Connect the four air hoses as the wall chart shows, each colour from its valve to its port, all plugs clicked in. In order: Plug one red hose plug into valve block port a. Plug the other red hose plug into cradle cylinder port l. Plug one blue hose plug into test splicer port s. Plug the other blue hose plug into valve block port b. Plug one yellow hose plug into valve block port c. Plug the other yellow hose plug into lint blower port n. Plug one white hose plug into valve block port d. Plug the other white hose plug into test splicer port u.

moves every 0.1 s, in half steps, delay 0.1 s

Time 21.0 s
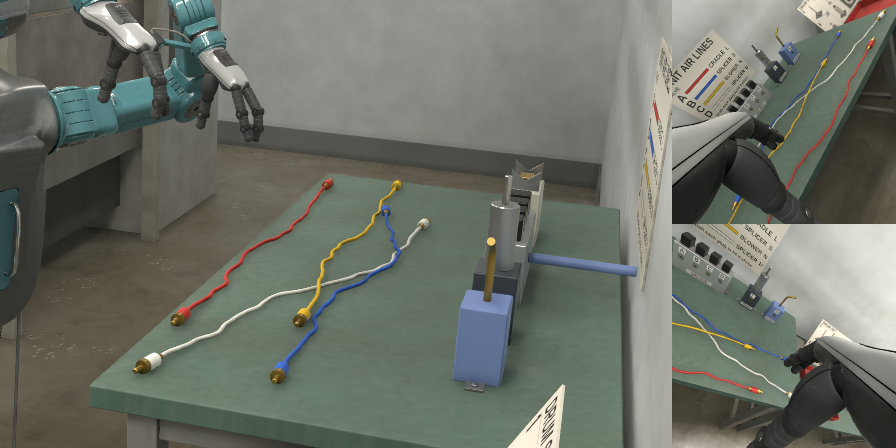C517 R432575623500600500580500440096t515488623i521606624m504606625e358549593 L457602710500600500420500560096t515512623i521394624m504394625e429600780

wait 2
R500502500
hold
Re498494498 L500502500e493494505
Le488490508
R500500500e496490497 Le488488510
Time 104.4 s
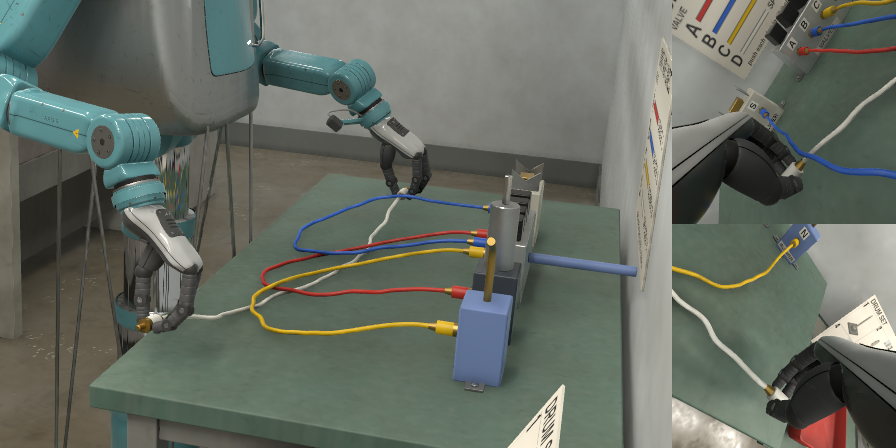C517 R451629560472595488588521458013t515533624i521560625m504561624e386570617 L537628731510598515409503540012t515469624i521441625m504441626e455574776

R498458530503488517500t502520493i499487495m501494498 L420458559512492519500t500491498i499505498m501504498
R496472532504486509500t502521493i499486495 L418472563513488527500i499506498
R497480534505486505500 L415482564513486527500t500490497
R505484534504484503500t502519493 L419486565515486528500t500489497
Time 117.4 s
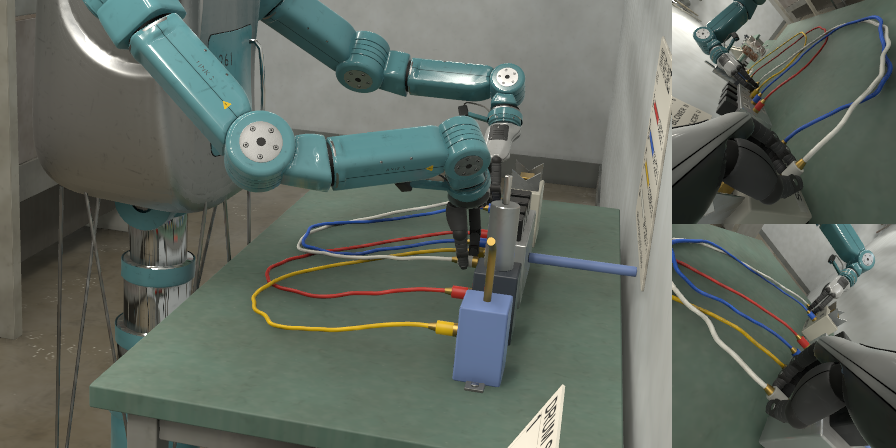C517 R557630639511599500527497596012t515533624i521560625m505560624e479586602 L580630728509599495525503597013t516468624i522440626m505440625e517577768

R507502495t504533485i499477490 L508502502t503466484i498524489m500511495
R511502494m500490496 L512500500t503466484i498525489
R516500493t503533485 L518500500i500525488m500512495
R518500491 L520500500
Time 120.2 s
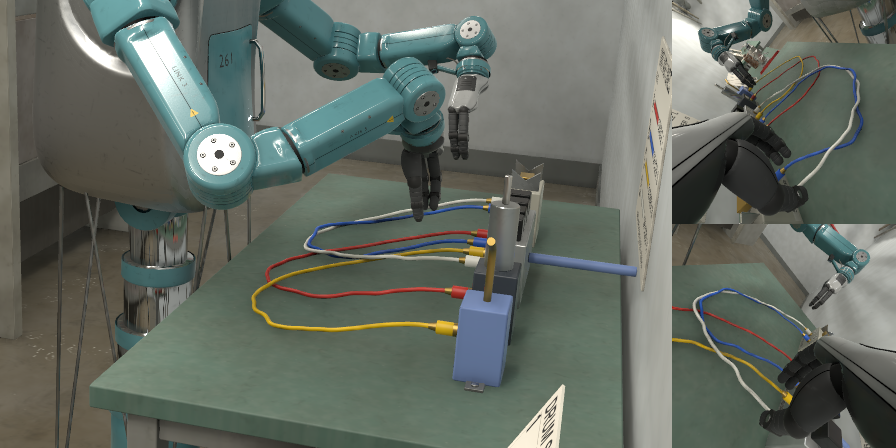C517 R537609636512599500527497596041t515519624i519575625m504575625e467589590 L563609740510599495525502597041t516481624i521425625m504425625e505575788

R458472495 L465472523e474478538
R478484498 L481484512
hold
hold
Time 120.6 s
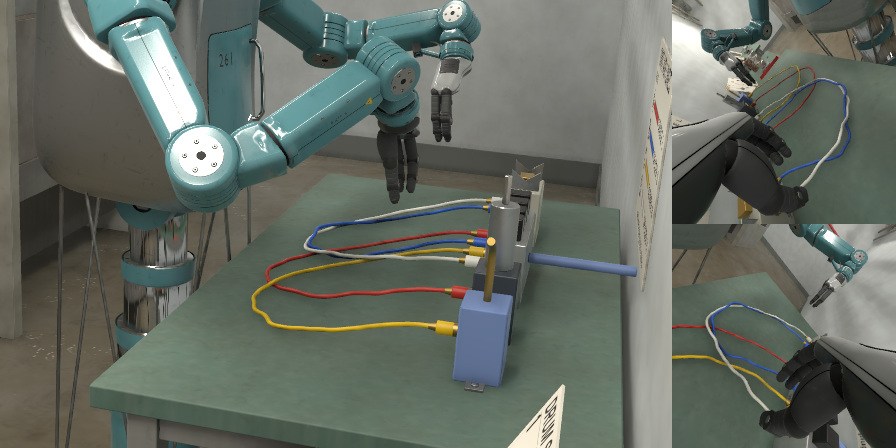C517 R529604635512599500527497596041t515519624i521575625m504575625e463589586 L556604744509599495525503597042t516481624i521424625m504425625e499571796

hold
R500500500
hold
hold
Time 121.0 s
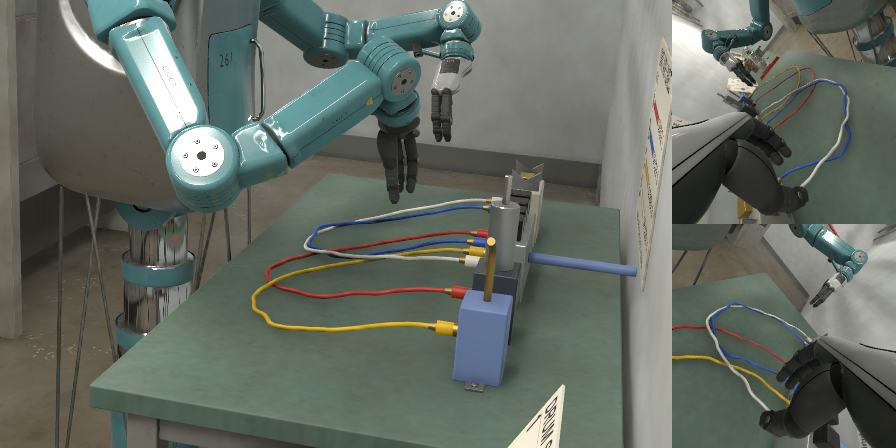C517 R529604635511599500527497596041t515519624i521575625m504575625e463589586 L556604744509599495525503597042t516481624i521424625m504425625e499571796

hold
hold
hold
hold
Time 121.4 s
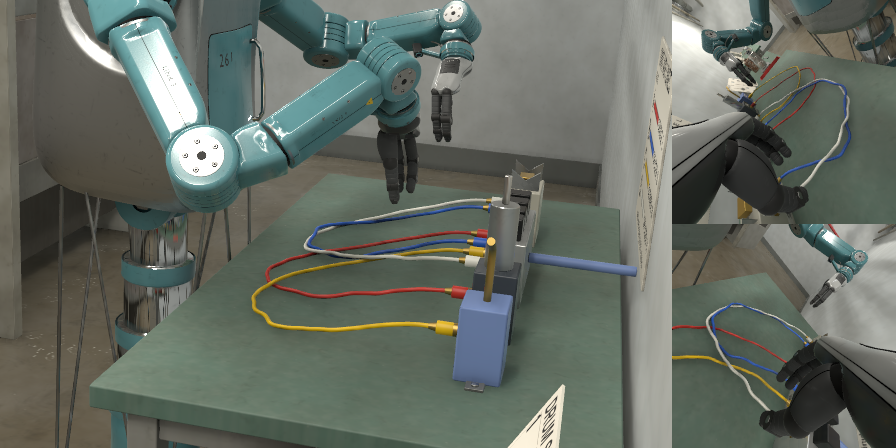C517 R529604635511599500527497596041t515519624i521575625m504575625e463589586 L556604744509599495525503597042t516481624i521424625m504425625e499571796

hold
hold
hold
hold
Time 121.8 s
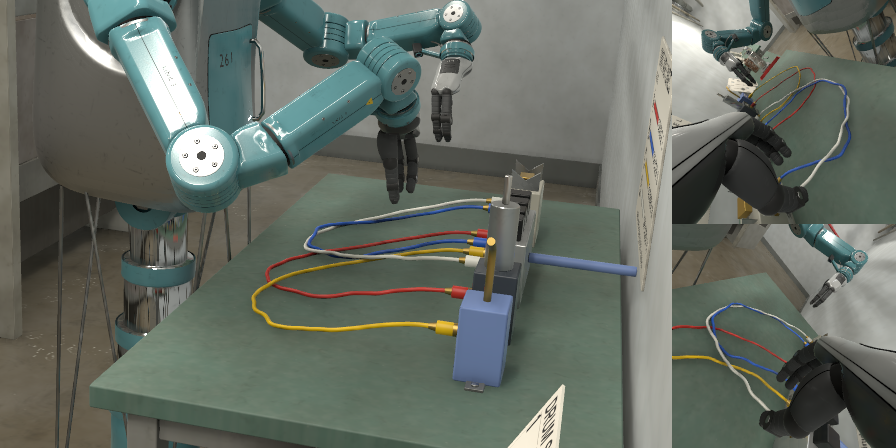C517 R529604635511599500527497596041t515519624i521575625m504575625e463589586 L556604744509599495525503597042t516481624i521424625m504425625e499571796

done
